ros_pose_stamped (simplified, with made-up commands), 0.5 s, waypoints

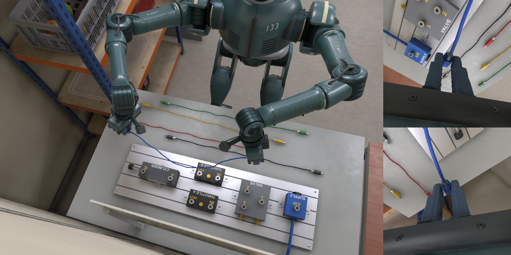R 556 -349 987, 11 -22 -97, 94 -30 17, 14. L 545 106 987, 11 22 -97, -94 -30 -18, 14. Base. Camera 871 63 1893, -38 -19 -91, -28 96 -8
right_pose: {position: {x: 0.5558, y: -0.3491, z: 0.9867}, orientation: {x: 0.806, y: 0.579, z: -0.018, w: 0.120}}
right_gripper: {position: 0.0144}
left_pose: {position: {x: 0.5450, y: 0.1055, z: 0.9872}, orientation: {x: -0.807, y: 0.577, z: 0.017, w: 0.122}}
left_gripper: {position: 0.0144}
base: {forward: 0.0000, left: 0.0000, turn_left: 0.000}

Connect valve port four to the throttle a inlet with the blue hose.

right_pose: {position: {x: 0.6380, y: -0.1756, z: 1.0095}, orientation: {x: 0.874, y: 0.444, z: 0.197, w: -0.006}}
right_gripper: {position: 0.0002}
left_pose: {position: {x: 0.6162, y: 0.1071, z: 1.0118}, orientation: {x: -0.871, y: 0.446, z: -0.204, w: -0.002}}
left_gripper: {position: 0.0003}
base: {forward: -0.0002, left: -0.0001, turn_left: 0.000}
